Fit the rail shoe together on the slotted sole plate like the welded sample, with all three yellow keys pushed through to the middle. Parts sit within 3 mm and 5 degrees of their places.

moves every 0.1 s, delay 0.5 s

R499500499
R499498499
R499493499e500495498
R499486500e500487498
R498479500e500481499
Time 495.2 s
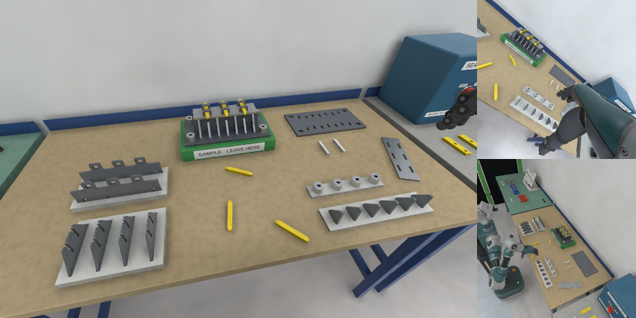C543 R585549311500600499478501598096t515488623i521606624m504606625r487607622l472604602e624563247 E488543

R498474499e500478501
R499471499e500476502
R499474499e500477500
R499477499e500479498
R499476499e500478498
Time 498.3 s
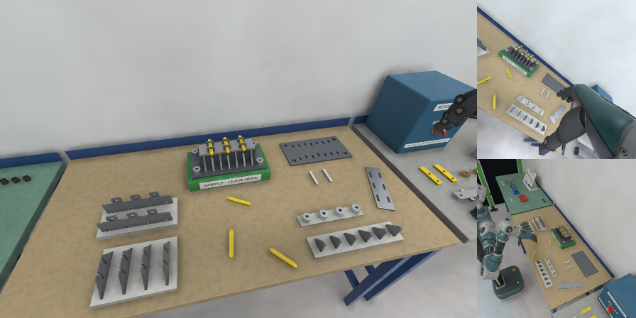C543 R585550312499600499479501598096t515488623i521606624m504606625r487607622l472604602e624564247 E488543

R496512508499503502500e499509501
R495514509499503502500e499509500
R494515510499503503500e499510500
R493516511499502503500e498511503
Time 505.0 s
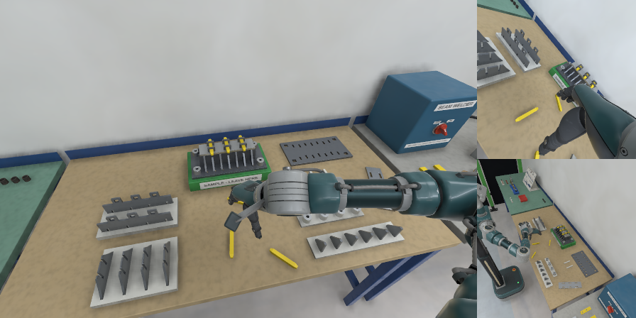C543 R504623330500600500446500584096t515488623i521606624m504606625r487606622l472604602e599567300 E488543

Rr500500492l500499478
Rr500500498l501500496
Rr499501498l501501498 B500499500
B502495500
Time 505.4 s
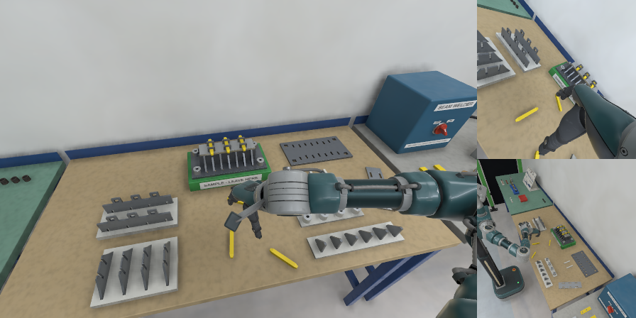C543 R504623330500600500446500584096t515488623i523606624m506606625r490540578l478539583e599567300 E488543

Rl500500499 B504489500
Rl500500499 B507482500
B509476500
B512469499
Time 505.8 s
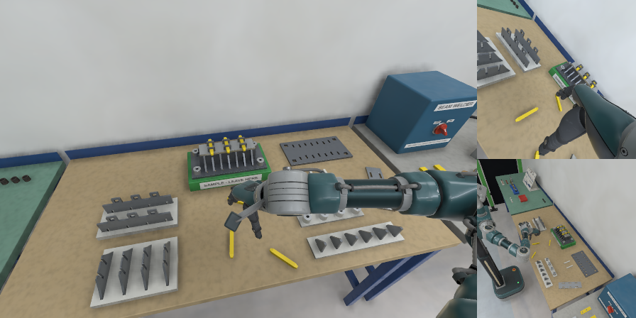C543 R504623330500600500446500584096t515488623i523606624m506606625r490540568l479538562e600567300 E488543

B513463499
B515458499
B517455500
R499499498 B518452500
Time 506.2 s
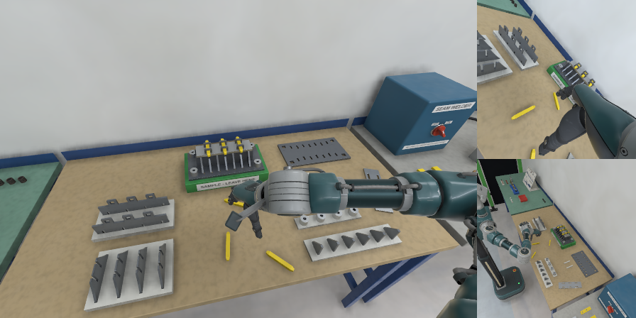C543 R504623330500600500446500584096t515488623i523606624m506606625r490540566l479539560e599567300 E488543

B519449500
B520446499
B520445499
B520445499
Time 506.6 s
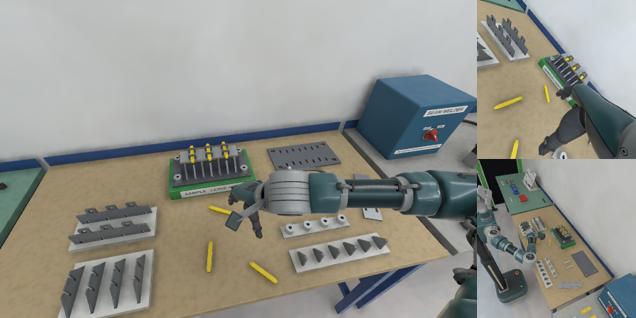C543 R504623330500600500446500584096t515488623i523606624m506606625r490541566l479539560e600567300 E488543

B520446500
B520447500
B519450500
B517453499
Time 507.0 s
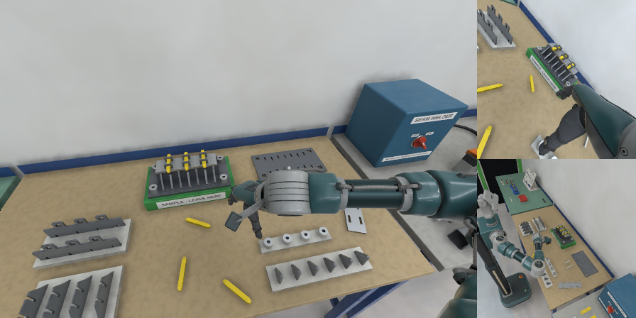C543 R504623330500600500446500584096t515488623i523606624m506606625r490540566l479539560e600567300 E488543

B516457499
B514461499
B513466500
B510472500
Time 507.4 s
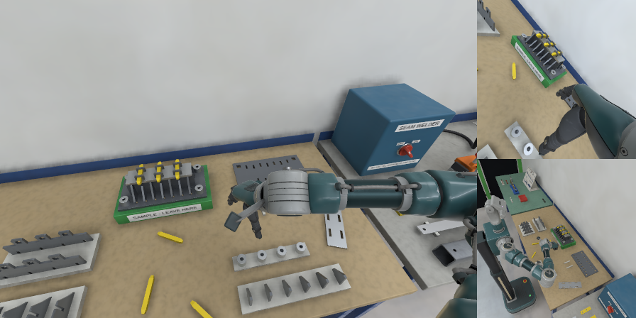C543 R504623329500600500446500584096t515488623i523606624m506606625r490541566l479539560e599567300 E488543

B508479500
B505485500
B503492500
hold
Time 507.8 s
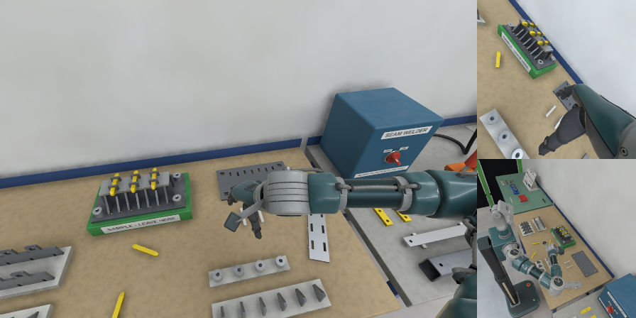C543 R503623329500600500446500584096t515488623i523606624m506606625r490541566l479539560e599567300 E488543

hold
hold
hold
hold
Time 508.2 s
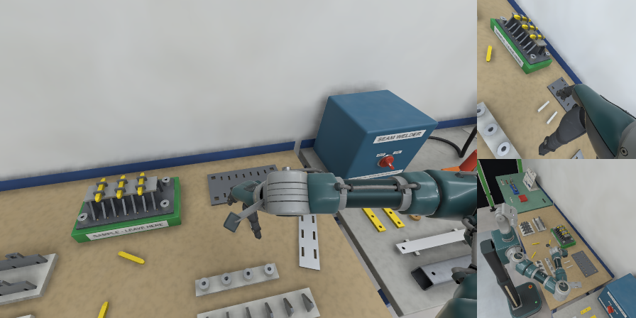C543 R503623329500600500446500584096t515488623i523606624m506606625r490541566l479539560e598567300 E488543

hold
hold
hold
R499496499
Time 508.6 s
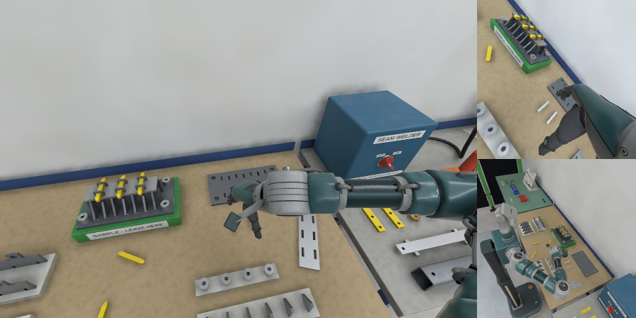C543 R504623329500600500446500584096t515488623i523606624m506606625r490540566l479539560e600567300 E488543

R499492499
hold
R499497498
hold
hold
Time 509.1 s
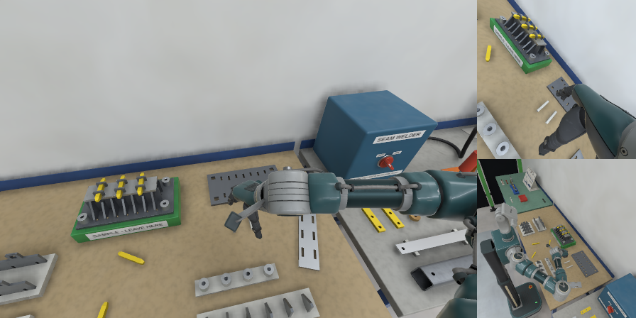C543 R504623329500600500446500584096t515488623i523606624m506606625r490541566l479539560e600567300 E488543

hold
R499498499
R499492499e501492499
R499484499e501484499
R499476498e502479498
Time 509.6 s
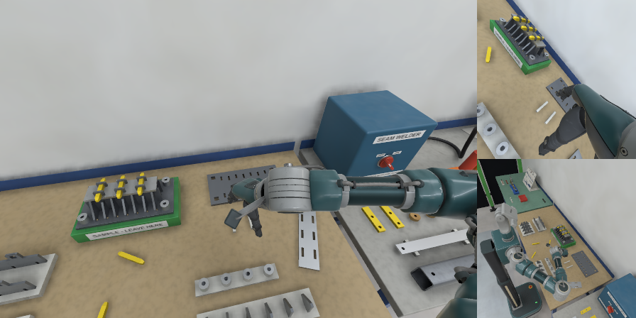C543 R504621329500600500446500584096t515488623i523606624m506606625r490541566l479539560e600566300 E488543

R499473498e502476498
R499472499e502474499
R499479499e501478499
R499479499e501479499
R499481498e501481498
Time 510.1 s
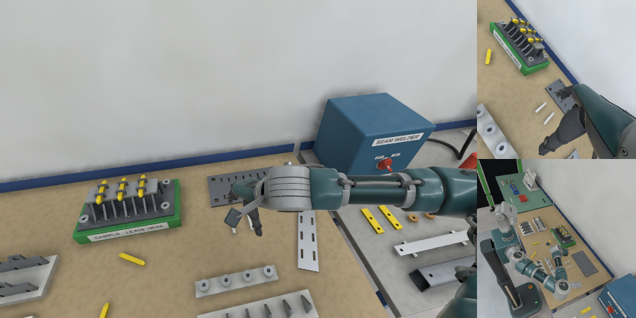C543 R504620329500600500446500584096t515488623i523606624m506606625r490541566l479539560e600566300 E488543

R499478498e502478498
R499478498e501477498
R499480499e501477499
R499488499e502485498
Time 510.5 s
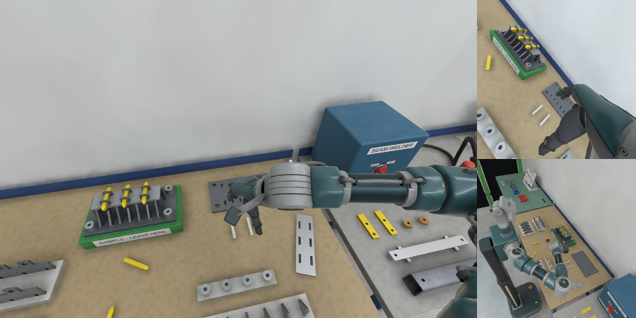C543 R504619329500600500446500584096t515488623i523606624m506606625r490541566l479539560e600566300 E488543

hold
hold
hold
hold
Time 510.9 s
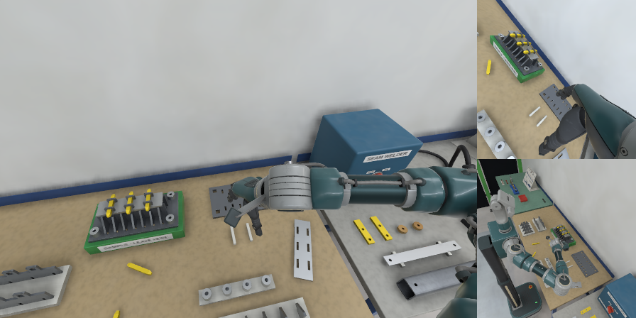C543 R504620329500600500446500584096t515488623i523606624m506606625r490541566l479539560e600565300 E488543

hold
B501501500
B507507499
B518517498
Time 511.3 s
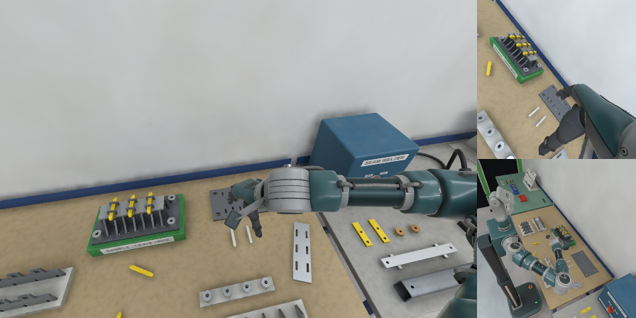C543 R504621329500600500446500584096t515488623i523606624m506606625r490541566l479539560e600566300 E488543

B530528497
B537534497
R495501502500500499500 B538535497
B533530498
B522520498
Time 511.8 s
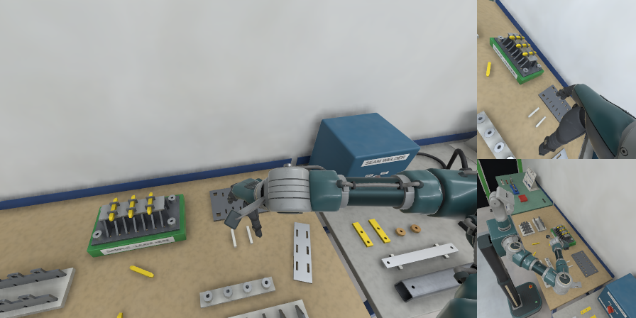C543 R503621330500600500446500584096t515488623i523606624m506606625r490540566l479539560e599566300 E488543

hold
hold
R503499496
hold
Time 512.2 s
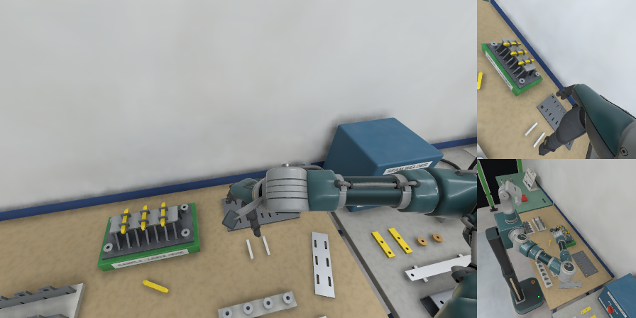C543 R503621329501600500446500584096t515488623i523606624m506606625r490541566l479539560e602566299 E488543

hold
hold
hold
hold
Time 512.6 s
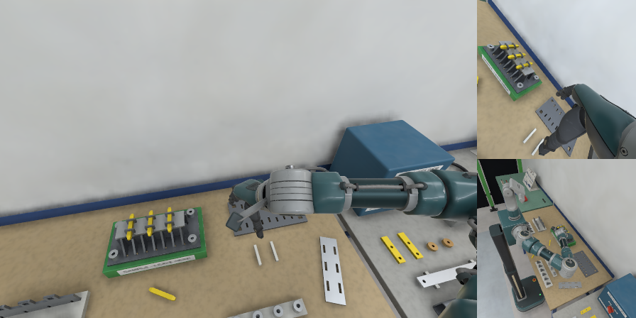C543 R504621329500600500446500584096t515488623i523606624m506606625r490540566l479539560e600566300 E488543

hold
hold
hold
E501512
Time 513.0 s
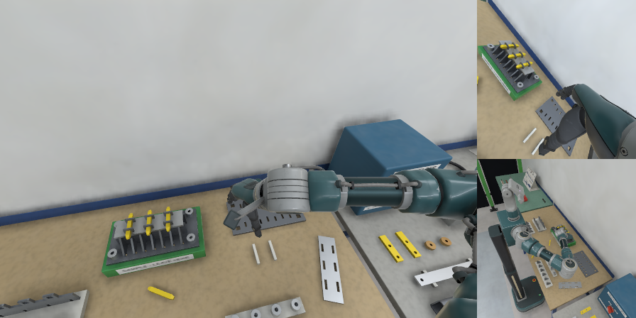C543 R504621330500600500446500584096t515488623i523606624m506606625r490540566l479539560e599566300 E488543

E504536
E507565
E508581
E508574
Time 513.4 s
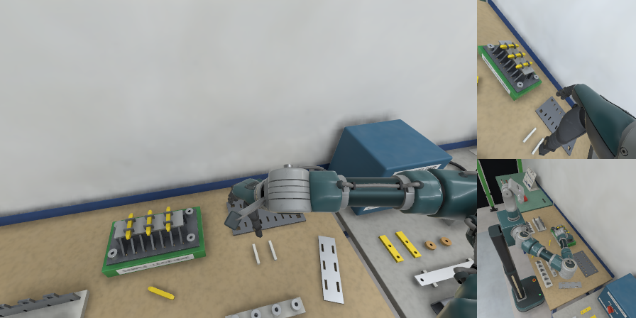C543 R504621329500600500446500584096t515488623i523606624m506606625r490540566l479539560e599566300 E488543

E505549
hold
hold
hold
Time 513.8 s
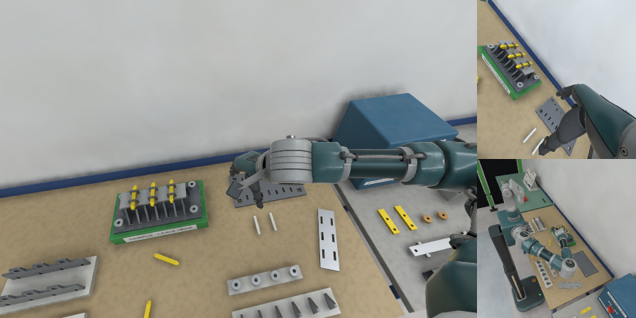C554 R506618332500600500448500585096t515488623i523606624m506606625r490540566l479539560e601563301 E489554

hold
hold
hold
hold
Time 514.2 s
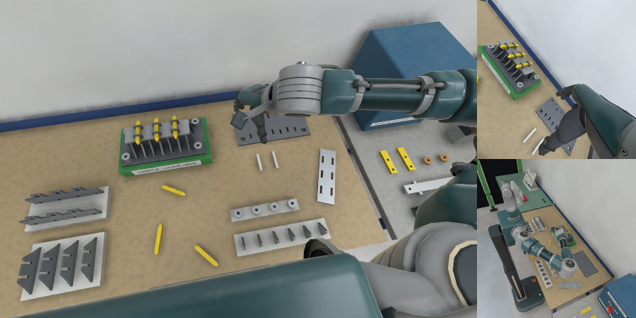C564 R508615335500600500450500586096t515488623i523606624m506606625r490540566l479539560e602560301 E490564

Re501511496
Re502521493
Re502528491
R500500499e500526491
Re499526491
Re498525491
Re497527491
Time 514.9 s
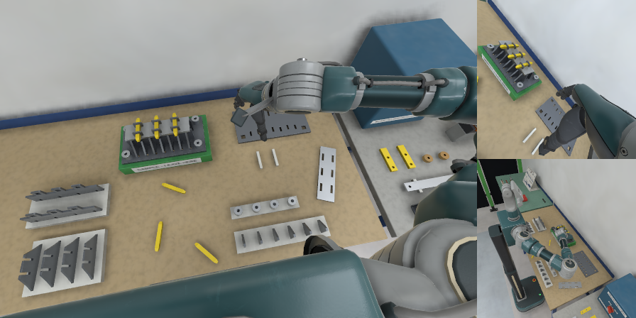C564 R508615335500600500449500586096t515488623i523606624m506606625r490540566l479539560e602564300 E490564

R500500499e495528490
R500500499500501500500e494529489
Re492529489
Re490531489
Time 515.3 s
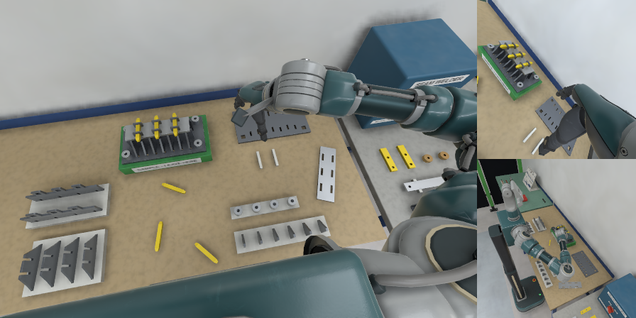C564 R508615335500600500449500586096t515488623i523606624m506606625r490540566l479539560e601575297 E490564

Re487532488
R500500498e488528488
Re493516492
hold
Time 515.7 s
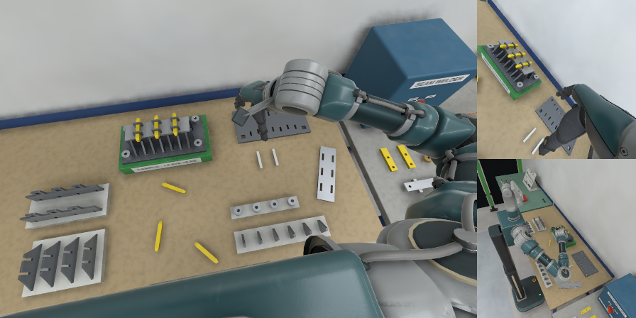C564 R508615335500600500450500586096t515488623i523606624m506606625r490540566l479539560e599587294 E490564

hold
R499500499
hold
hold
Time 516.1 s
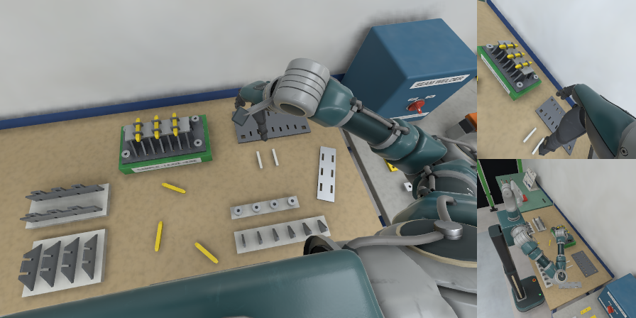C564 R508615335500600500449500586096t515488623i523606624m506606625r490540566l479539560e594597290 E490564

R502496498500501499500
R506494497
R515501496500502500500
R523514494500504500500
R532525492500505500500
R536532491501506500500
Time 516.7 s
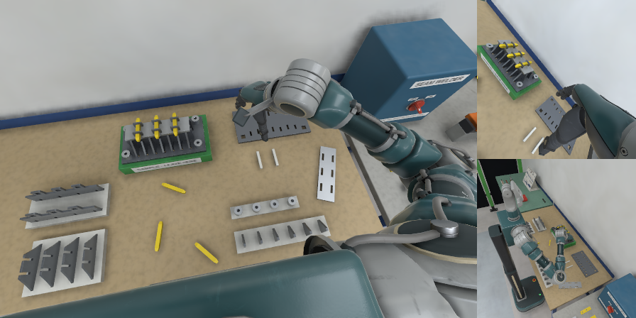C564 R508615335500600500449500586096t515488623i523606624m506606625r490540566l479539560e594598290 E490564

R539536491501506499500
R539537489501506499500t500502501i500497501m500498500
R536539485500507499500t500504501i500495501
R531540479500507500500t500514504i500491503m500493501r500500498l500500498
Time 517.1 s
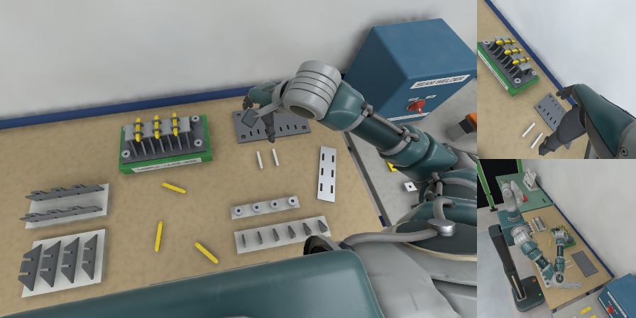C564 R515617333500600500453501588096t515488623i523606624m506606625r490540566l479539560e603593281 E490564

R522537474500506500500t500502501i501495500m500496500r500499500l501500500
R515533471500506500500t500504500i501494500m500494500
R508529470500505499500t500506499i500493499m500491500r500500501l500500501
R506527470500505499500t500505501i500501500m500497500r500501500e503497487
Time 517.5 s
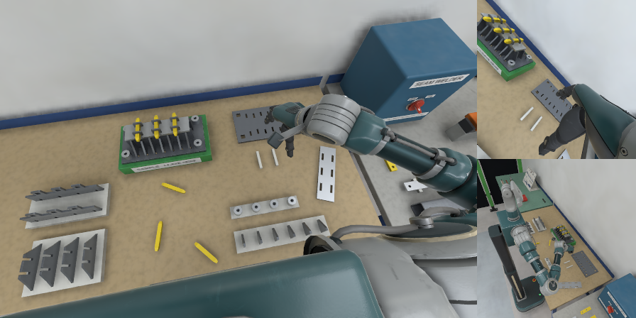C564 R531632330500600500461500592096t515489623i523604625m506605625r490540566l479539560e615583267 E490564

R504526470500505500500t500499500i500501500
R505526471500504500500t500502499i500496499m501497499
R504525471500504499500t500507499i500490500m500490500
R504524472500504499500t500509499i500490500m500488500
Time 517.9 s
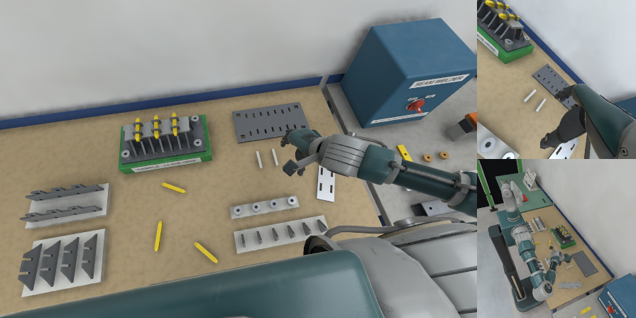C564 R540647321500600500470500595086t515496625i524595626m506599625r490540566l479539559e619578259 E490564

R503523475500504500500t500511500i500488500m500488500
R503522480500503500500t500511500i500489500m500488500
R502519486t500510500i500496500m500495500
R501515491499501499500t500503500i500497500m500495500
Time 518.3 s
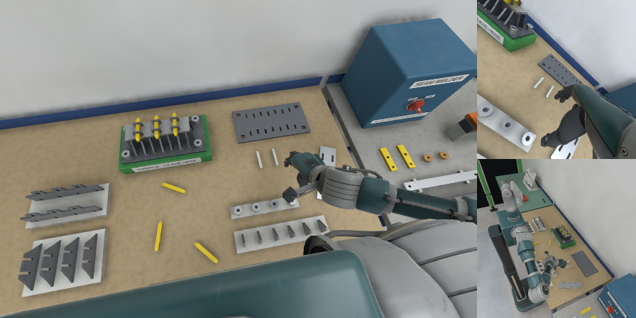C564 R542657309500600500476500597077t515501625i524591626m506594625r490541566l478539560e619579252 E490564

R500509496t500502500
R499504499500501500500t500505499i500495499m500496499r500500499l501500499
Rt501516497i499490498m500492498r500500497l501500497
Rt500501500i500499500m500499500r500499500l501500500
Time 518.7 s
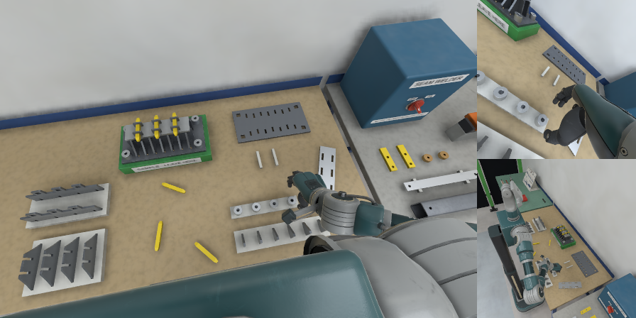C564 R544667301500600501481499598049t515514625i524577626m506578625r490541566l478539560e618583246 E490564

R499499500i500503501m500503501r500500501l500500501
hold
hold
R499499501
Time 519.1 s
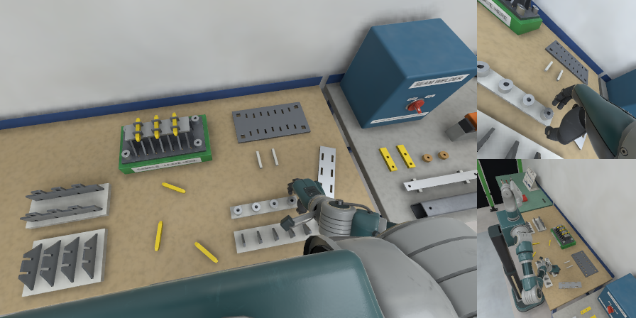C564 R544670299500600500482500598040t515519624i524574625m506574625r490541565l479539559e617585244 E490564

hold
R499500501
hold
R499500500
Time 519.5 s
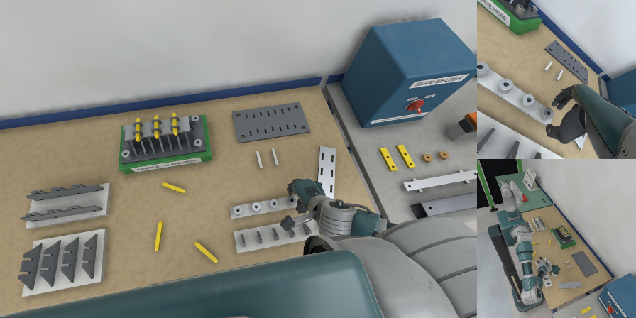C564 R544670299500600500482500598041t515519624i524575626m506575625r490540566l479539559e617585244 E490564

hold
R498501500
R496504502
R495509503500501500500t500501500i500499500m500499500
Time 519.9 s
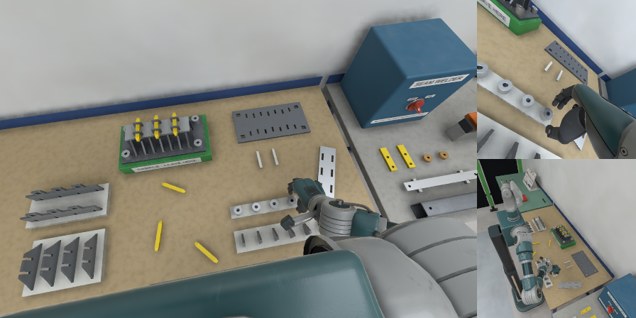C564 R544670300500600500482500598042t515519624i523575626m506576625r490540566l479539559e617585245 E490564

R495513503
R496515502500501500500t500502500i500498500
R498513500t500501500i500499500m500498500
R499509499
hold
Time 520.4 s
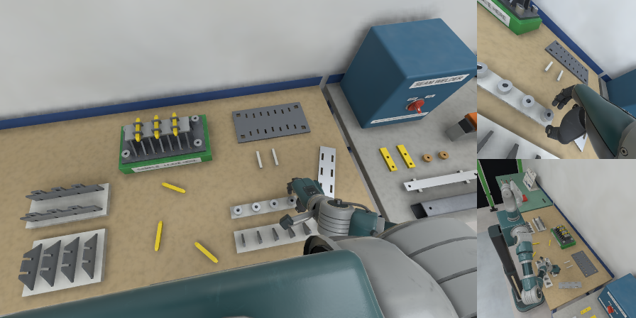C564 R543671300500600500482500598041t515519624i523575626m506576625r490540566l479539559e616587244 E490564

R499501500
hold
Rt500504500i500494500m500495500
hold
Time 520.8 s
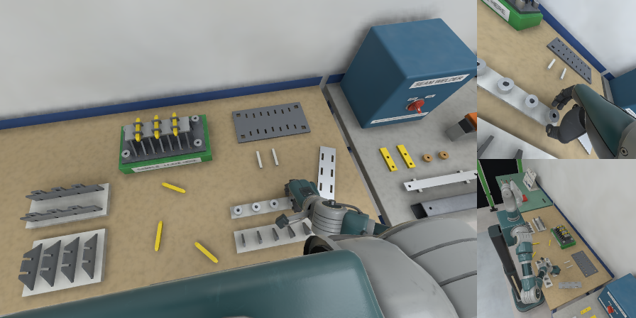C564 R542676301500600500483500599038t515520624i523573626m506574625r490540566l479539559e614591243 E490564

Rt500504500i500494500m500495500
Rt500504500i500494500m500495500
Rt500504500i500494500m500495500
Rt500504500i500493500m500495500
Rt500501500i500498499m500495500
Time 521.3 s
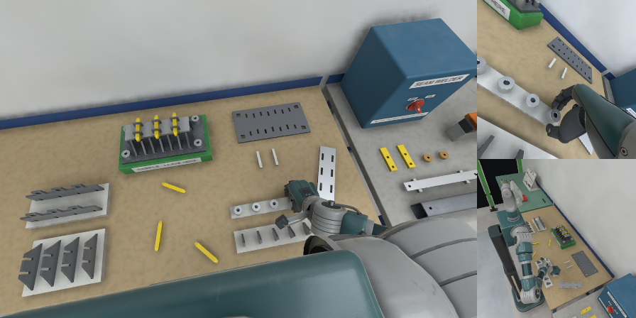C564 R542677301500600500483500599031t515523624i523569626m506569625r490540566l479539559e613592242 E490564

Rt500503499i500497499m500499499
Rt500511497i499494498m500496498r500500498l500500499
Rt501518495i498490497m500493496r500500497l501500497
Rt501515496i499492497m500494497
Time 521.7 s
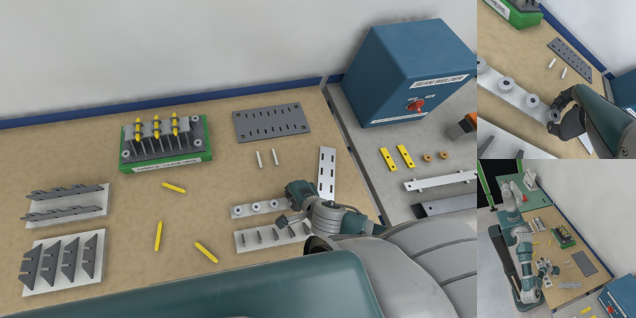C564 R542677301500600500483500599023t515526625i524563626m506564626r490540566l479539559e613592242 E490564

Ri499492498m500493498r500500497l501501497
Rm500494498r500500497l501500498
Rl500500498
Rr500500497l500500498
hold
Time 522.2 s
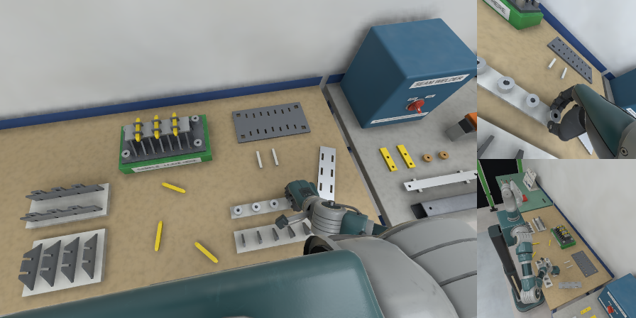C564 R542677301500600500483500599020t515528624i524562625m506563625r490540563l479539557e613592242 E490564

Ri498492497r500501497l500501498
R499500499
hold
Rt502514497r500501498l500501498
hold
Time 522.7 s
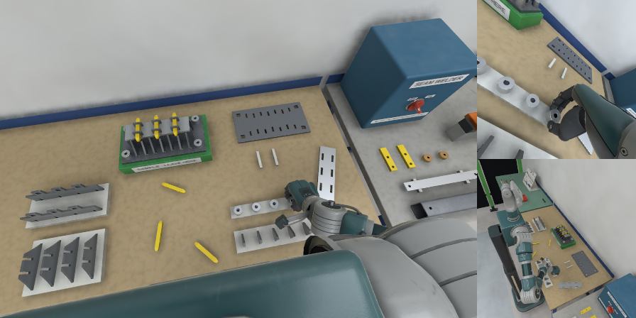C564 R542677301500600500483500599020t515528624i524562626m506563625r490540559l479540554e613592242 E490564

hold
Rr499502499
hold
R499495499
R499490500
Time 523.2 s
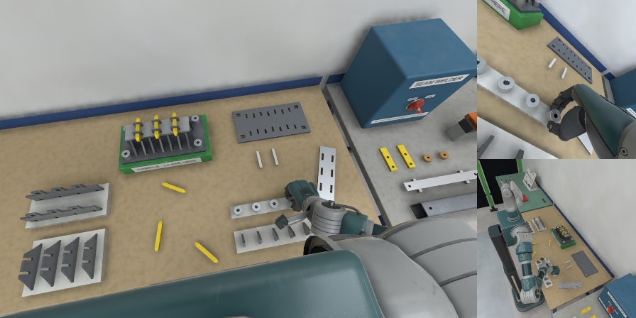C564 R542677301500600500483500599020t515528624i524562625m506563625r490542556l478541551e613592242 E490564

R497484504
R494482510
R488485522
R482491534t502516495i498491497m499493497e490517520
R478496544t503518495i498490497m499492497
